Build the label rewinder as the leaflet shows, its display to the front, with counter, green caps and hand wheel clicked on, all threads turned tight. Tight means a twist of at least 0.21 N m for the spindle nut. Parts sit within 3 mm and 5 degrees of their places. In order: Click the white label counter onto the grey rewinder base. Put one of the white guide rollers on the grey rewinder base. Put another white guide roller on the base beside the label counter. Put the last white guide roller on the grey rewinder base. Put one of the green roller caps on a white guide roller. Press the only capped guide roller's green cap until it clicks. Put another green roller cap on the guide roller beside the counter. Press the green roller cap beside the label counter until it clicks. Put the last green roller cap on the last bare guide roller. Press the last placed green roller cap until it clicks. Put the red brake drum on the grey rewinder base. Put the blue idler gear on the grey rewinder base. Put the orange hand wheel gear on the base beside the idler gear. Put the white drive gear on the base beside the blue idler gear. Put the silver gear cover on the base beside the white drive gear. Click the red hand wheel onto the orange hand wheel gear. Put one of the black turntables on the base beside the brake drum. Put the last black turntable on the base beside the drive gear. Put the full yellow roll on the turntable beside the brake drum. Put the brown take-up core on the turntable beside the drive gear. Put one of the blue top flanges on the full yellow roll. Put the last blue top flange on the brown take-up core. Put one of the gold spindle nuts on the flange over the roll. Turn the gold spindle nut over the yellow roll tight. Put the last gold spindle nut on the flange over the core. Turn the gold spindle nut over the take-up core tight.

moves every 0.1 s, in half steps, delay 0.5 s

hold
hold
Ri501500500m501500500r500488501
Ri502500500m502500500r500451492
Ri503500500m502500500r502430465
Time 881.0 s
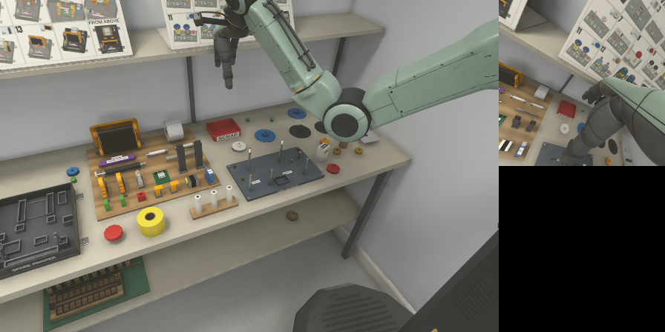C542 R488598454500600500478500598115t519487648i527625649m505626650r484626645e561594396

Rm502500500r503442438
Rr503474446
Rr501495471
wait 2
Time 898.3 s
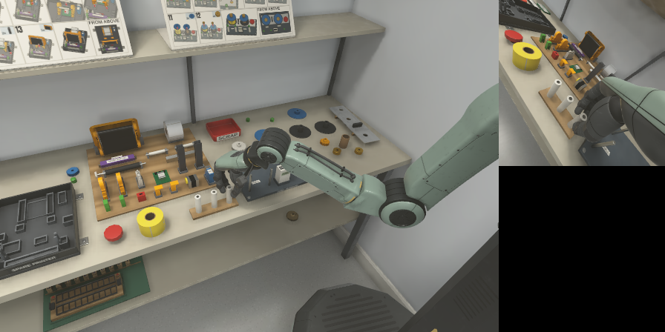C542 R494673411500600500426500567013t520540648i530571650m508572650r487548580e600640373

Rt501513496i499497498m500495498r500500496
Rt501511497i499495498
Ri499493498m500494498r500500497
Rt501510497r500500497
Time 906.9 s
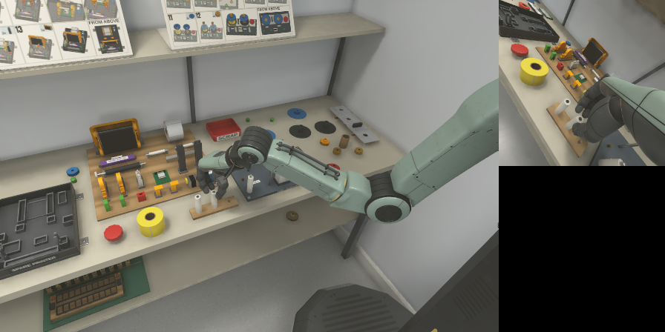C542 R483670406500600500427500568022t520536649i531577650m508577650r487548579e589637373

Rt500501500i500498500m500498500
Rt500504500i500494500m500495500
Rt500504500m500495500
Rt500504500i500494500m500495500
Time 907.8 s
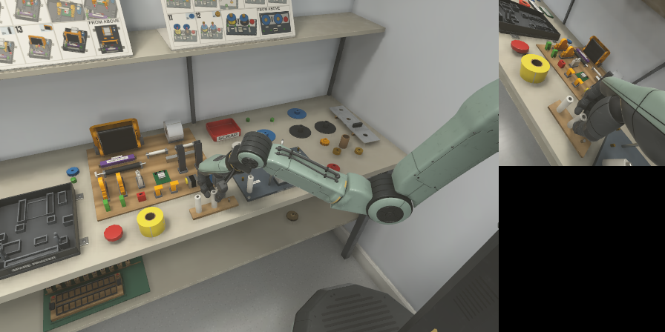C542 R483673406500600500426500568012t520540649i531571650m508571650r487548579e590637373

Rt501515496i499495498r500500496
Rt501511497i499495499
Rr500500497
Ri498494498r500500497
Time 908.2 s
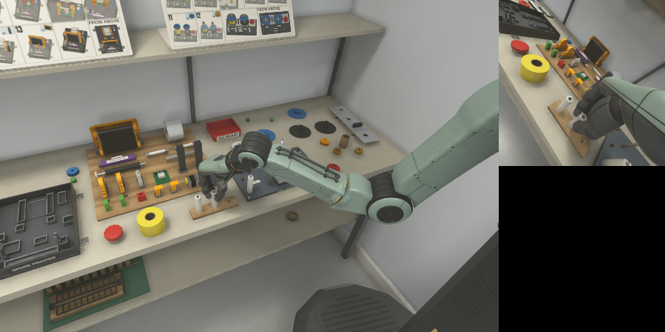C542 R483673406500600500426500568010t520539649i531567651m508569650r487548579e590637373

Rt501510497r500500497
Rr500501497
R500496500t501511497r500501497
R500476500m499494498r500501497
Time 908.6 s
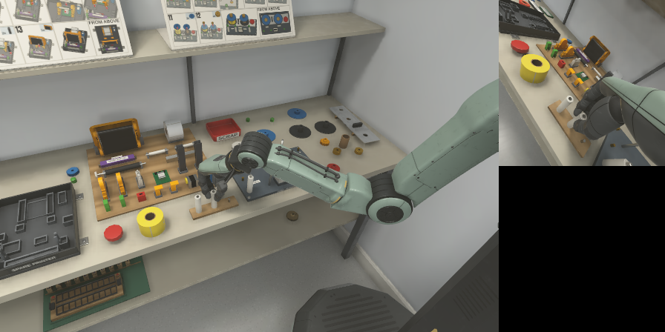C542 R483673406500600500426500568007t520542648i531568650m508569649r487548576e590637373

R503452503t502512496r500501497
R521438513i499493497r500501498
R541436523500502500500t502513496r500502498
R561442533499506499500t501514496m500494497
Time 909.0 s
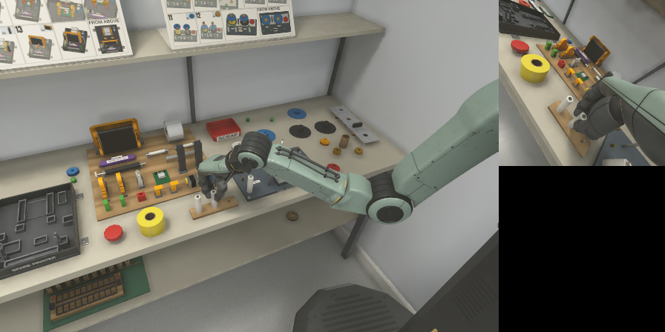C542 R483673406500600500427500568007t520542648i531567650m508569649r487549571e590637373

R577452542499506499500
R583460548500504500500
R586466550500506497500
R588476552500506497500
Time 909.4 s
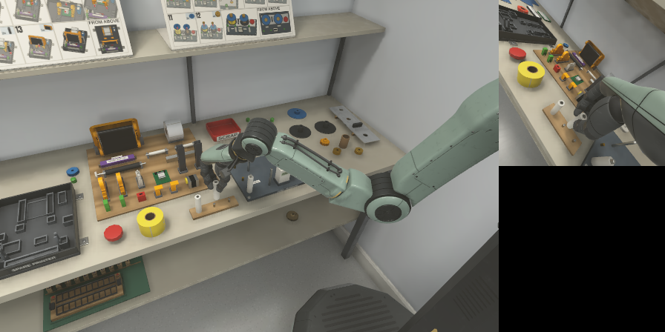C542 R487661409499600500427499568007t520542648i531567650m508569650r487551568e590637374

R588486552501504499500
R582492546501504499500
R572496540499504499500
R553506531499504499500
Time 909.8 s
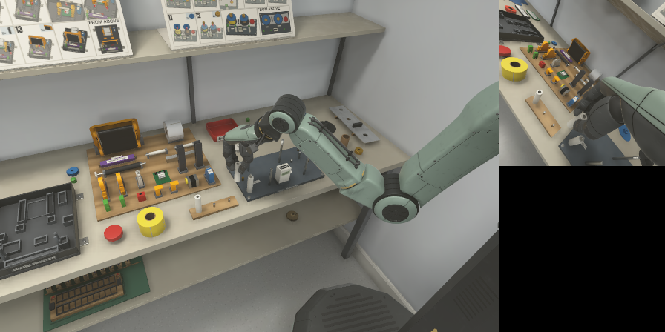C542 R505651418499600500430500571007t520543648i531567650m508569649r487552567e598639375

R534514519
R516514509501502499500
R506512503
R500508500
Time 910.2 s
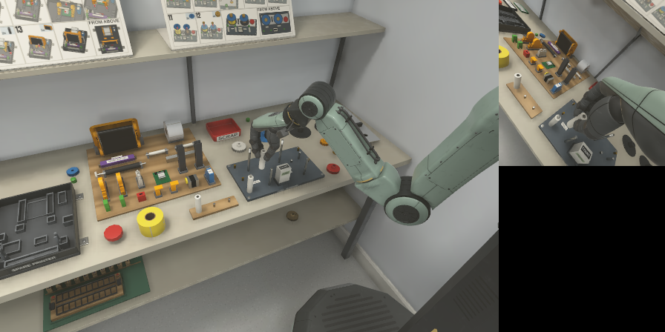C542 R523649428499600499432500573007t520543648i531567650m508569649r487552567e608642376

hold
hold
hold
hold
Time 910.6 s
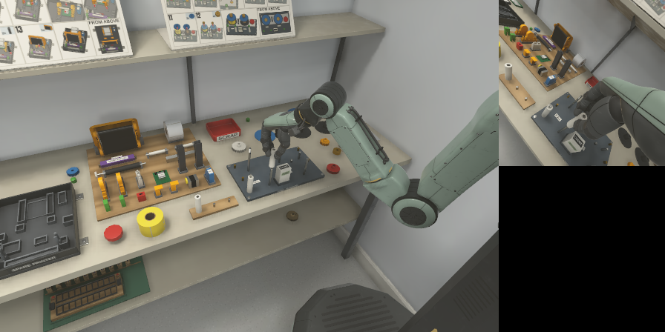C542 R527651431499600499433500574007t520543648i531567650m508569649r487552567e611642375

R500502500501500499500
R501506499
R501510499503500500500
R500512500
R500512500500500500500
R500512500
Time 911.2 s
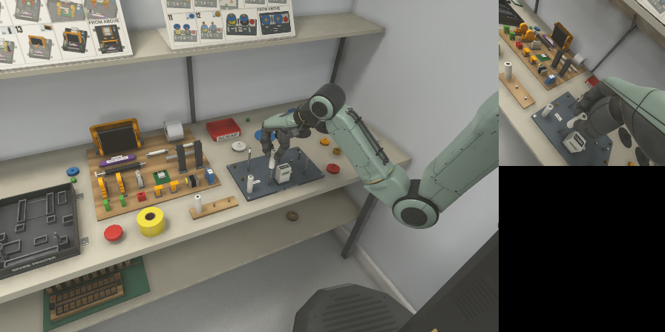C542 R527652431500600500433500574007t520543648i531567650m508569649r487552567e612642374

hold
R500502500
hold
hold
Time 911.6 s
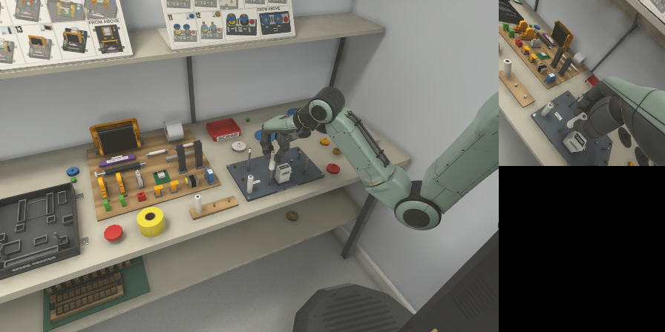C542 R527654431500600501433499575007t520543648i531567650m508569649r487552567e613643373

R500520500
R500542500
R501554499
R501556499
R500548500
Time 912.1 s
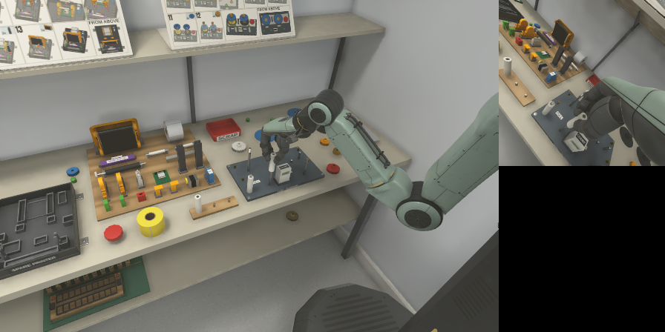C542 R528656431500600501433500575007t520543648i531567650m508569649r487552567e614643373

R500536500
R500524500t502514495i498492497
R500514500
hold
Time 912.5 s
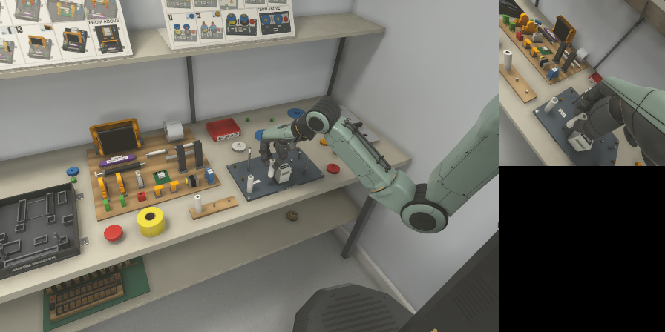C542 R528663431501600501433500574007t520543648i531567650m508569649r487552567e617643371

hold
hold
Rt501507498i499496499m500497499
Rt500501500i500499500m500499500
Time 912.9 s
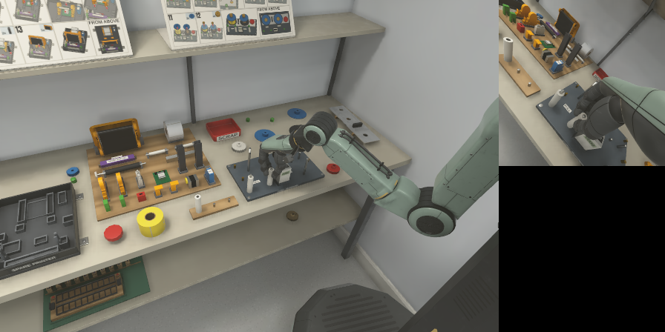C542 R527672431501600501433500575007t520542648i531567650m508569649r487552567e620644369

Rt500499500i500501500m500501500
hold
Rt500500499i500501500m500501500
Rt500499500i500501500m500501500
Rt500495500i500506500m500505500r500500501
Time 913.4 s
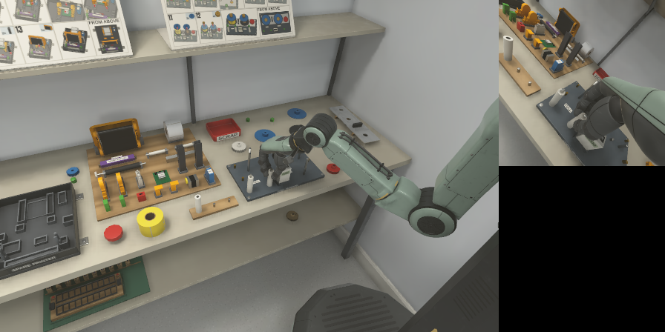C542 R527672431500600501433500575008t520541648i531568650m508569650r487552567e620644369

Rt500494500i500510499m500508500r500498505
Rt500496500i499507500m500506500r500499506
Rt500499500m500502500r500499506
Rr500499506
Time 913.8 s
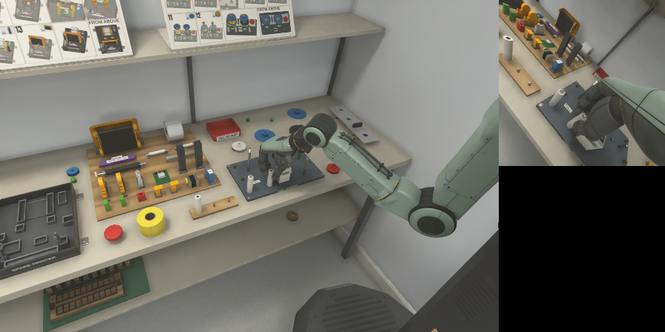C542 R527672431500600501433500575011t520540648i531569650m508570650r487552567e620644369

Ri500499500r500499505
Rr500499504
hold
Rr500499502
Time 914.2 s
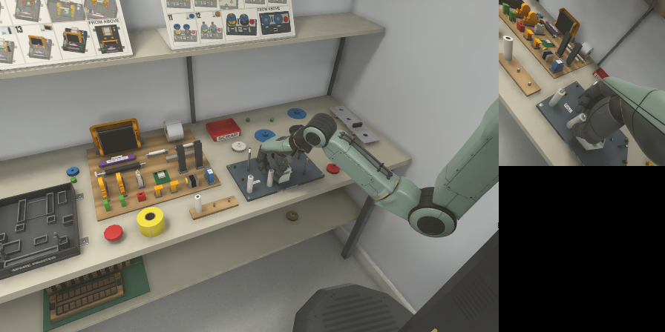C542 R527672431500600501433500575024t520535648i531578650m508577650r487550573e620644369

R499488499
R496466499
R483452492500498500500
R459450480500496500500
R437460468499496499500
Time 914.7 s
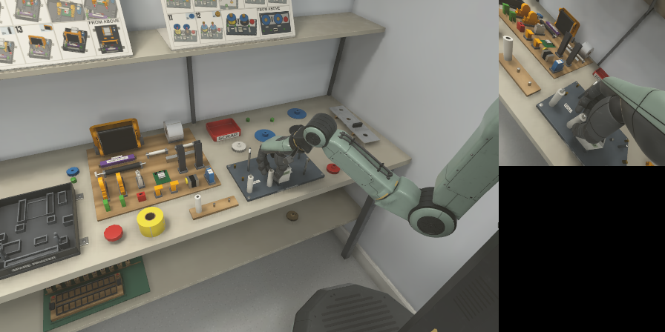C542 R527672431500600501433500575023t520535648i531577650m508577650r487549579e620644369

R420472461499496499500
R411482455500494500500
R410488454499494501500
R412492451499496501500
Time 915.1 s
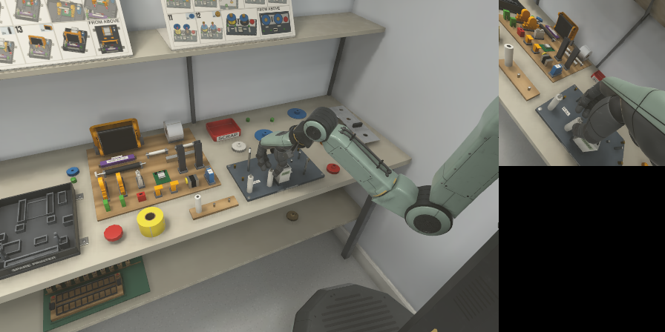C542 R525665429500600501433499574023t520535648i531577650m508577650r487548580e615643372

R412494451499496501500
R412496451499494501500
R412498451499494501500
R418502454
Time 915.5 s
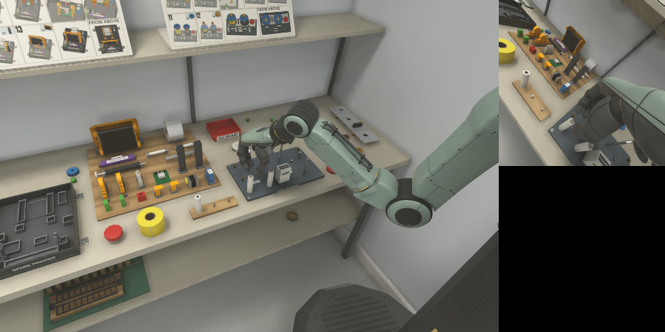C542 R507659420501600501430500571023t520535648i531577650m508577650r487548580e601640375

R430502459500498503500
R447508469
R465518482
R482520490
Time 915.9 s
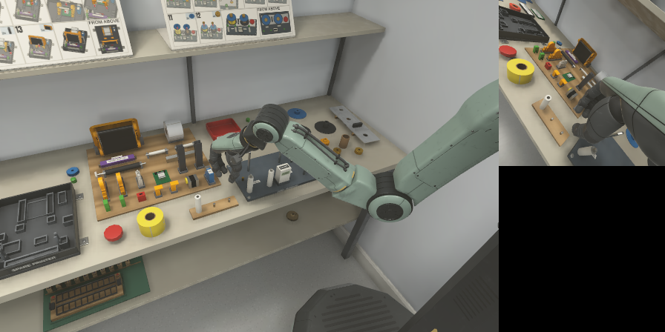C542 R487658410501600500427501569023t520535648i531577650m508577650r487548580e586635374

R494516497
R500510500
hold
R501500501500498500500
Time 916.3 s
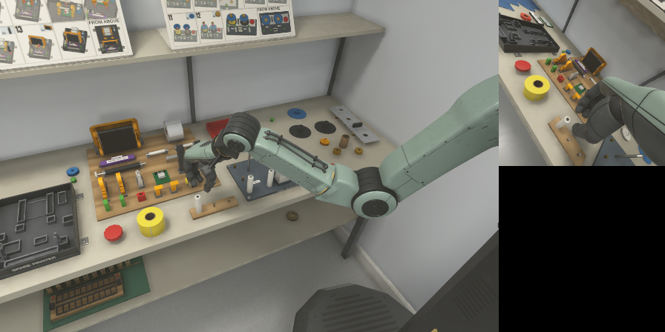C542 R473660402500600500427500568023t520535648i531577650m508577650r487548580e578631372

R501500501
R500500500500500500500
R500500500
hold
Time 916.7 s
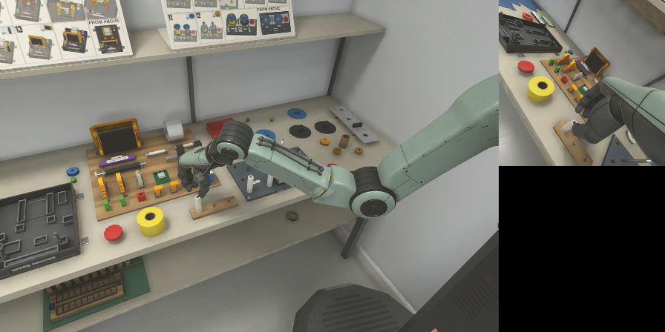C542 R471663401500600500427500568023t520535648i531577650m508577650r487548580e578631372

hold
R501510501
R503520500
R503530500
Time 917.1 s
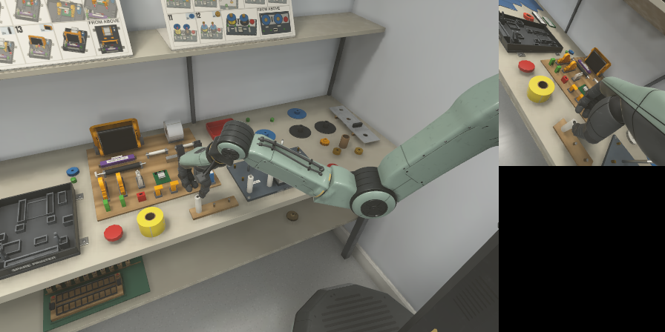C542 R471663401500600500426500567023t520535648i531577650m508577650r487548580e578631372

R500532500
R500530500
R500524500
R500518500
R500512500
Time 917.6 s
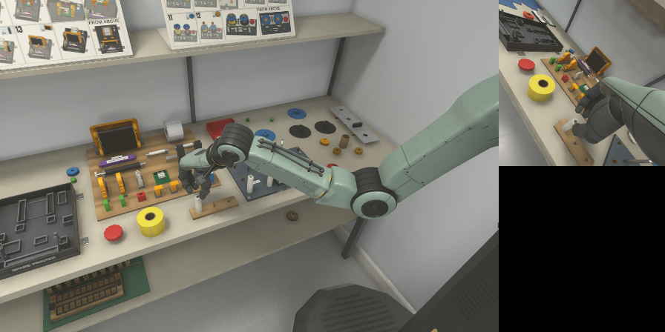C542 R472665401500600500426500567023t520535648i531577650m508577650r487548580e579632372

R500506500
hold
hold
Rt500501500i500498500m500499500
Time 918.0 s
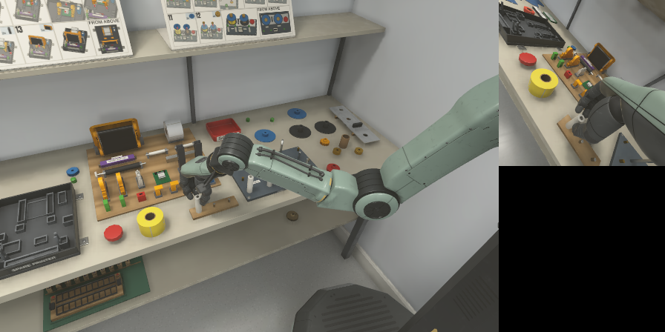C542 R472671401500600500426500567023t520535648i531577650m508577650r487548580e580633372

Rt500504500i500495500m500496500
Ri500495500m500496500
Rt500504500i500495500m500496500
Rt500503500i500495500m500496500
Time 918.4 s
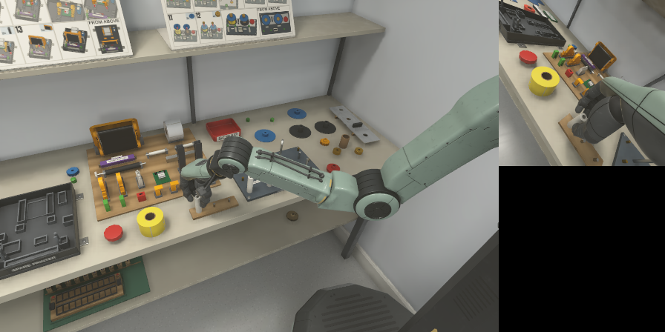C542 R471673401500600500426500567023t520535648i531577650m508577650r487548580e580633372

Rt500503500i500495500m500496500
Rt500503500i500494500m500495500
Rt500499500i500499499m500495500
Rt500505499i499497499m500499499r500500499
Rt501512497i499496498m500498498r500500497
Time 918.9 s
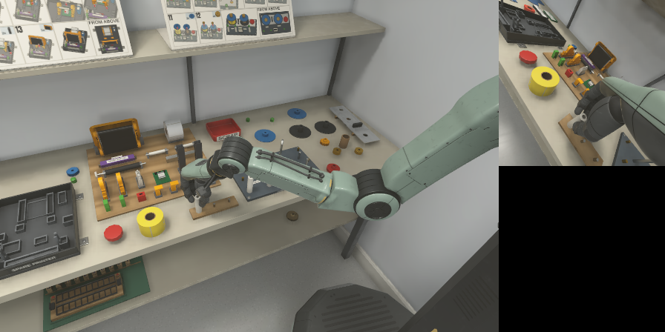C542 R471673401500600500426500567013t520540648i531571650m508572650r487548580e580633372

Rr500500496
Rt501510497i499495498m500496498r500500496
Rt501511497i499493498m499494498r500500496
Rr500500497
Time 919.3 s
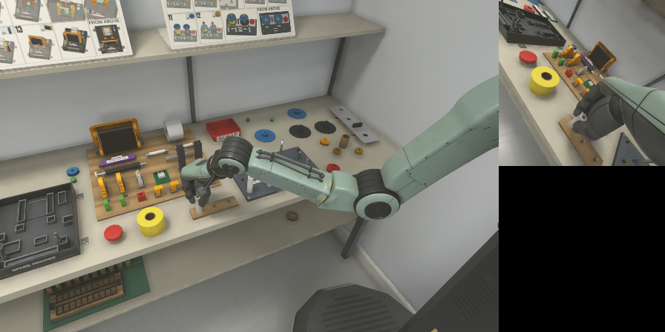C542 R471673401500600500426500567010t520539649i531567650m508568650r487548580e580633372

Rr500500497
R500496500r500501497
R501476501t501512496r500501497
R503450503500502500500r500501497
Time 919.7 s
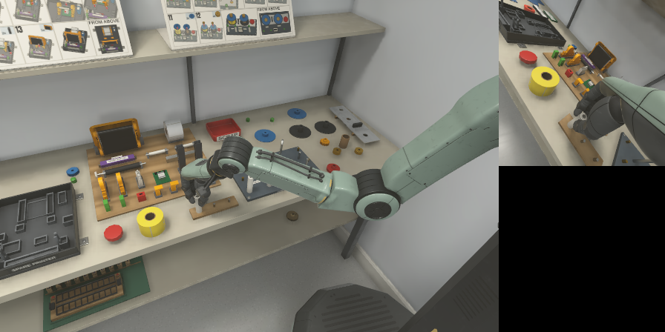C542 R471673401500600500426500567008t520542648i531567650m508569650r487548575e580633372

R519436509t502513496m500494497r500501497
R538432518500504500500i498492497r500501498
R561442531500506500500t502514496m500493497r500502499
R579456541499506499500
